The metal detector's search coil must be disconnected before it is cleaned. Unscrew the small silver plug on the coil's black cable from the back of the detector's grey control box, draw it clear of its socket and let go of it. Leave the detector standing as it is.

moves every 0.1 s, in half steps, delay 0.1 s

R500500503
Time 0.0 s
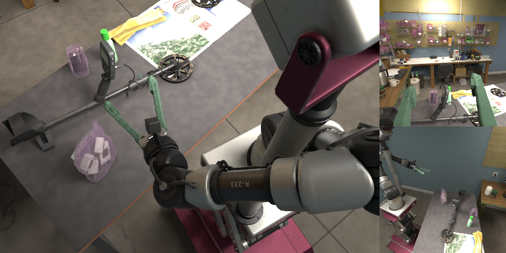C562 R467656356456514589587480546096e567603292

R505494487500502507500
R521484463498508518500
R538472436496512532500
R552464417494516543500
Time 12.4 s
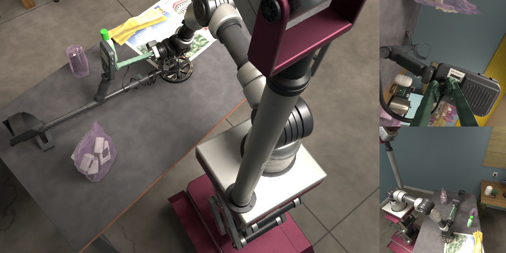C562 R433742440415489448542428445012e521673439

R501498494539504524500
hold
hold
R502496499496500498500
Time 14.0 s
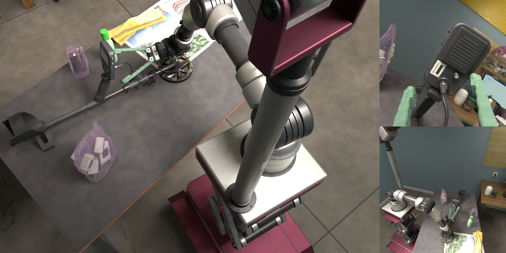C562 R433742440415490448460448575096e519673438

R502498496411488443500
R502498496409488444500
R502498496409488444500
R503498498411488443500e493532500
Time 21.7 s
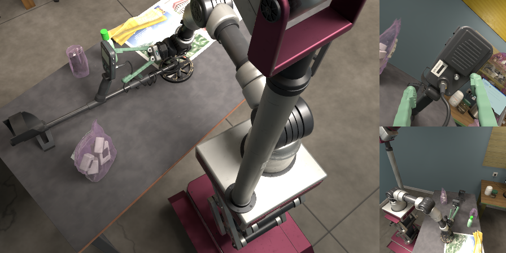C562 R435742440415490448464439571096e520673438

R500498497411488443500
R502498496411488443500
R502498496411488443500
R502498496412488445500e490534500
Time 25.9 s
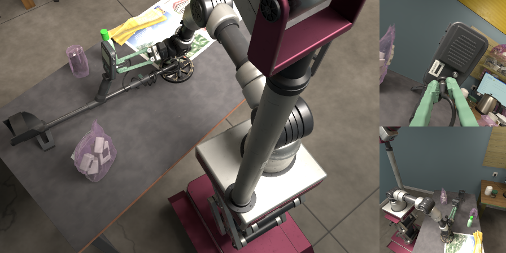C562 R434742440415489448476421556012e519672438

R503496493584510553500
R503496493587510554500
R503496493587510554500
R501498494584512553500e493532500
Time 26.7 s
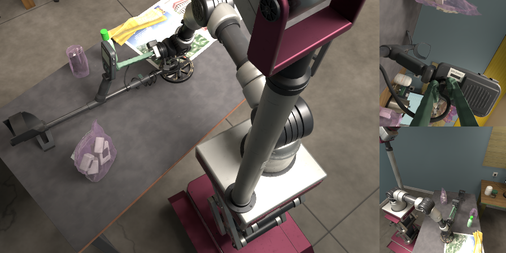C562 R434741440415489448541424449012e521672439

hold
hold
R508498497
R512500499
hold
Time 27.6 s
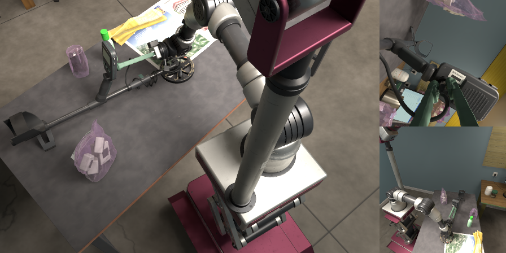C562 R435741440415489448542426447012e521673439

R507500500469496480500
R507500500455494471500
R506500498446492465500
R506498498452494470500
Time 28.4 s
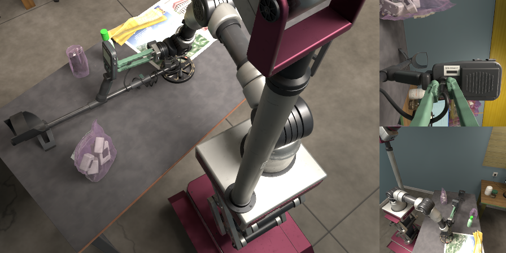C562 R435742440416489448519402490012e521673439

R508500501
R512500504e490532500
Re491534501
hold
hold
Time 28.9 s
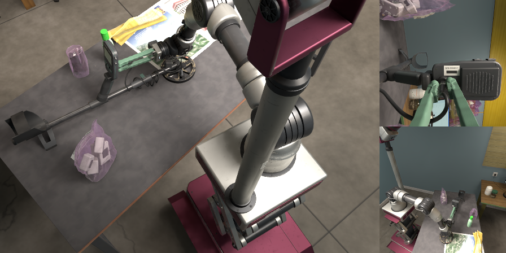C562 R436742441416489448519402491012e521673439

R507500500
R507500500499500498516
hold
hold
hold
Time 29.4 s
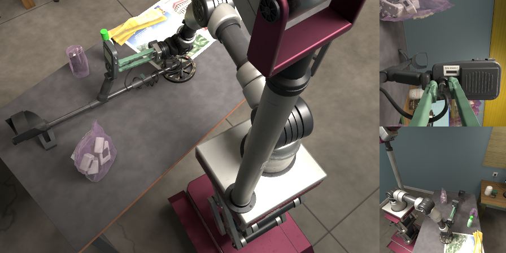C562 R436742441416489448518402491027e521673439

R500500497498500497500
R500500497478498486500
R502498496456494472511
R502498496434490458500
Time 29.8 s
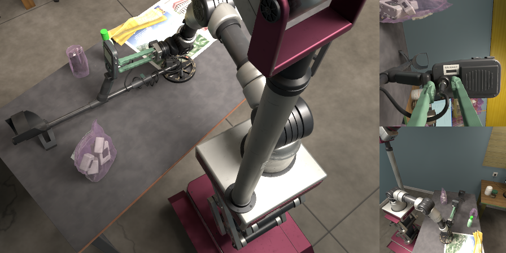C562 R436742441415489448514401498028e521673439

R502498496420488449532
R502500496414488444500e490532500
R502498496414488444532
R500498497412488445500e485532496
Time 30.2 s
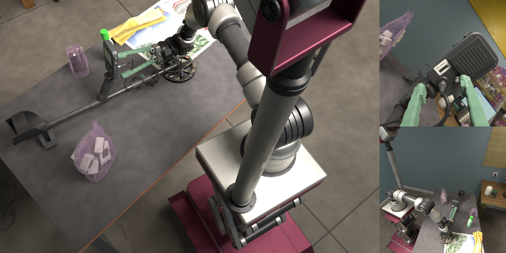C562 R436742441416490447474423557066e520673438

R500498497412490445520
R502498496412490445500
R503496498412488445500
R503498498412488445500
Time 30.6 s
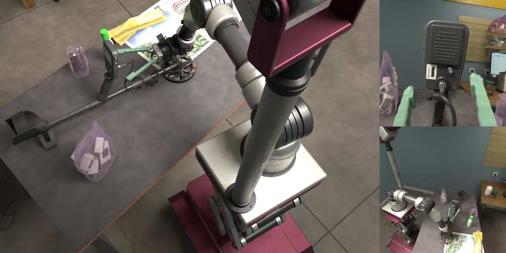C562 R436742441415490448449490585096e520673438

R500498497412488445500e493532500
R502498496412488445500
R502498496416488447500
R502498496424490451500e490532500
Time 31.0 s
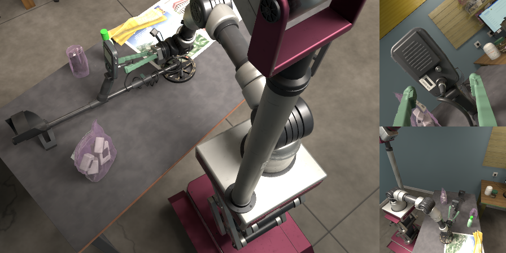C562 R436742441415489448454563562096e519673438

R500498497438492461500
R499498496463494475500
hold
R503498498
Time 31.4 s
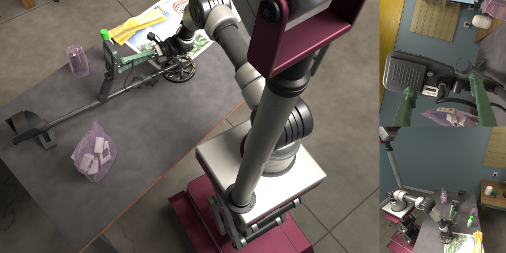C562 R436742441415490448470590531096e518673437

hold
R502498496500502500460
R501498494500502500460
R500496493501500502460
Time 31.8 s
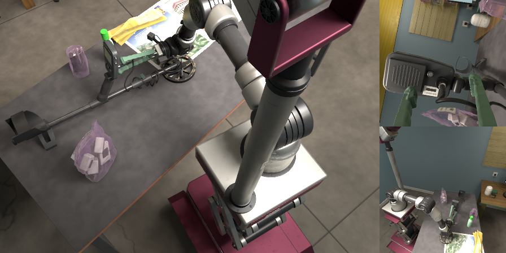C562 R436742441415490448470590531075e518672437

R498496494501500502475
R499496496500500500500
hold
R502498496500500500460
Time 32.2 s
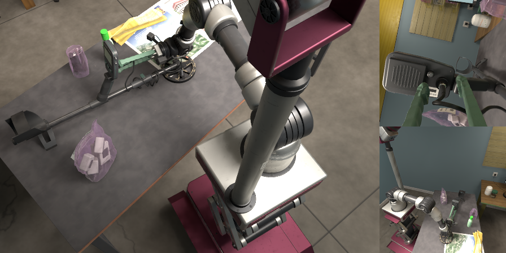C562 R436742441415489448470590531050e518672437

R502498496500500500460
R502498496500500500464
hold
hold
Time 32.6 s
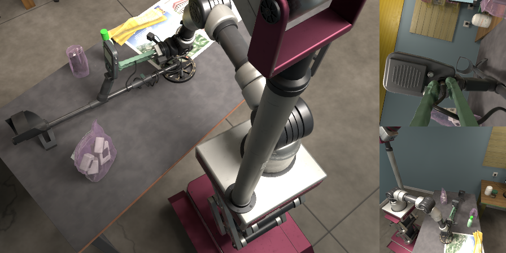C562 R436742441415489448469590531012e518673437

hold
R502498496522504514500
R502498496547506528500
R502498496569508542500e491532501
R502500496582510550500
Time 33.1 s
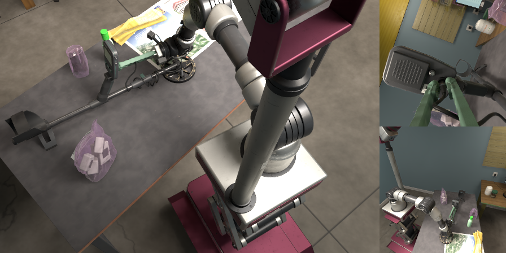C562 R436742441415490448459576551012e518672437

R502500496588512555500
R502500496586512556500
R502500496586512556500e497536502
R502500496588512555500
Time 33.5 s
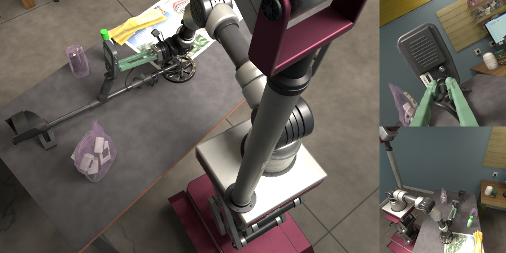C562 R436742441415489448447509584012e519672438

R502498496590510554500
R502498496588510555500
R502498496588510555500
R502498496588512555500e491534501
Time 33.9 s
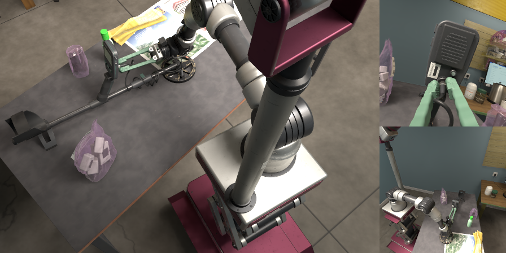C562 R436742441415489448466436569012e521672438

R502498496588512555500
R502498496591510556500
R500498497590510554500
R500498497590512554500
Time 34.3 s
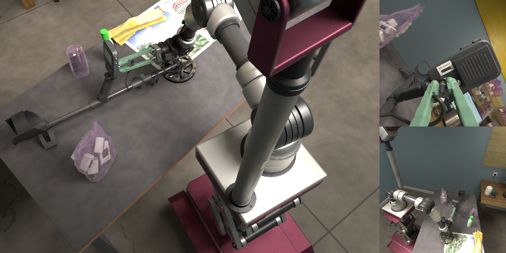C562 R436742441415489448505401513012e521673439

R502498496590512554500
R502498496587512554500e495534503
R500498497579510549500
R501498494562508539500
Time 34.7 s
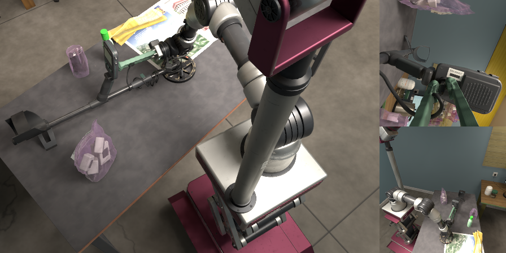C562 R436742441415489448540423450012e522673439

R501498494536504523500
hold
hold
R504498499
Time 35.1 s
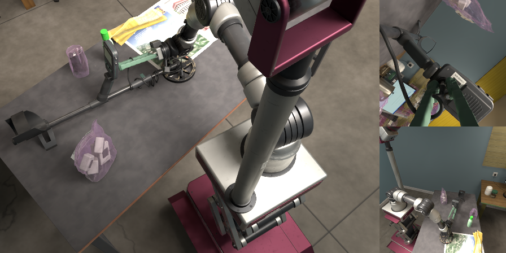C562 R436742441415489448548442434012e523673439

R510500503
R511500502503500500500
hold
hold
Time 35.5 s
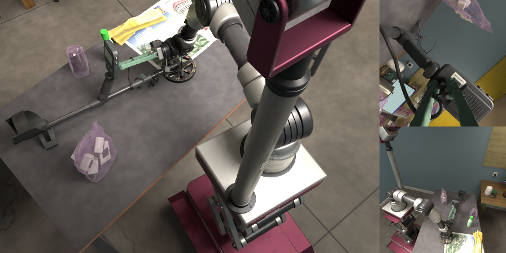C562 R437742441415489448548443434012e523673440

hold
R506500501502498499516
hold
hold
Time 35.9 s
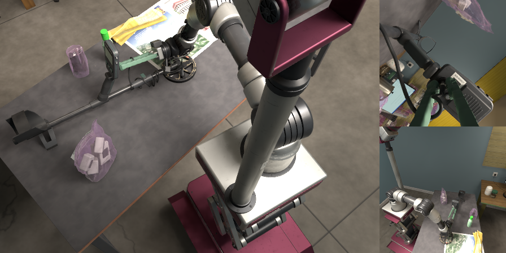C562 R437742441416489448548443434025e523673440

hold
R502496499496500498500
R503496498478498486500
R503498498456494472511
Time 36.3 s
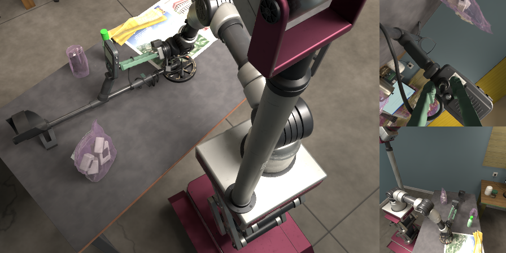C562 R437742441415489448547440436028e523673440

R502498499436490457500e486530498
R500498497420488449527
R500498497415488445500
R503500498414488444533e490532500
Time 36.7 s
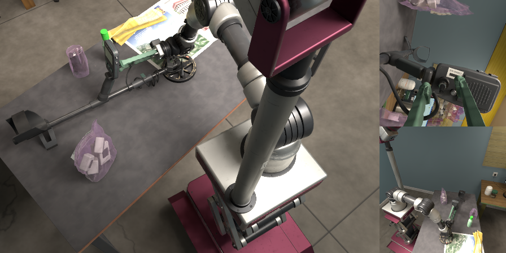C562 R437742441415489448524405480062e522673439

R503498498412488445500
R501498494412488445519e484536499
R501498494412488445500
R500498497415490445500
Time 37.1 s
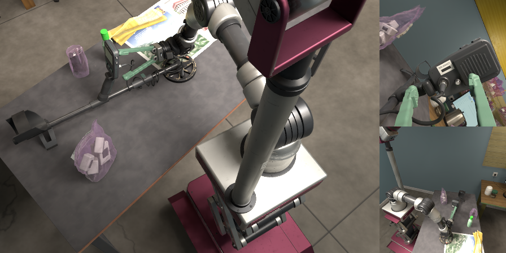C562 R437742441416490447483412545096e520673438

R502498499412490445500
R502498496413488446500e493534500
R502498496413488446500
R500498497412488445500e489532498
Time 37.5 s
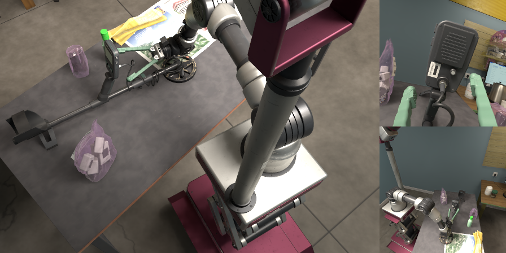C562 R437742441415489448455461581096e520673438

R503496498411488443500
R502498496414488444500
R502498496414488444500
R502498496415488445500e491534501
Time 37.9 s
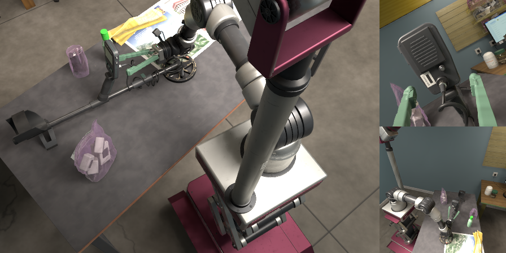C562 R437742441415490448448538576096e519672438

R500498497422490452500
R499498496438492461500
R502498496464496477500
hold
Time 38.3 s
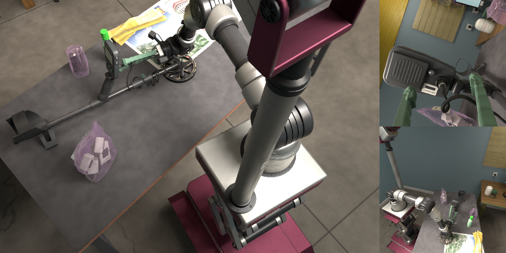C562 R437742441415490448469589533096e519672438

hold
hold
R499498496500500500460
R495498493500500500460
